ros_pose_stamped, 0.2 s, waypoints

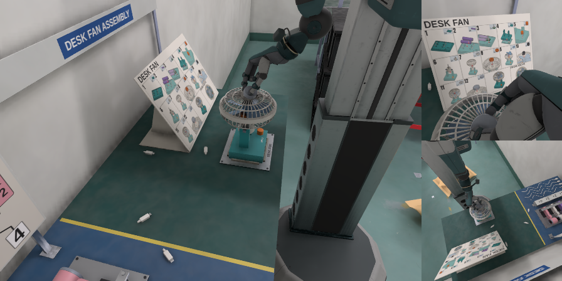R 21 -376 229, 42 -34 -84, -78 -61 -15, 13, tips 22 26 124, 16 65 125, 6 44 69. Base. Camera 728 -350 608, -76 -16 -63, -17 98 -4
pose: {position: {x: 0.0207, y: -0.3755, z: 0.2294}, orientation: {x: 0.853, y: -0.439, z: 0.278, w: 0.057}}
gripper: {position: 0.0135}
thumb: {thumb_x: 0.0215, thumb_y: 0.0258, thumb_z: 0.1241}
index: {index_x: 0.0160, index_y: 0.0650, index_z: 0.1246}
middle: {middle_x: 0.0062, middle_y: 0.0436, middle_z: 0.0694}
base: {forward: 0.0000, left: 0.0000, turn_left: 0.000}

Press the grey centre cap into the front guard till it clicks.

pose: {position: {x: 0.0189, y: -0.3748, z: 0.2281}, orientation: {x: 0.854, y: -0.438, z: 0.275, w: 0.057}}
gripper: {position: 0.0000}
thumb: {thumb_x: 0.0163, thumb_y: 0.0312, thumb_z: 0.1232}
index: {index_x: 0.0164, index_y: 0.0609, index_z: 0.1238}
middle: {middle_x: 0.0061, middle_y: 0.0437, middle_z: 0.0696}
base: {forward: -0.0001, left: 0.0000, turn_left: 0.000}
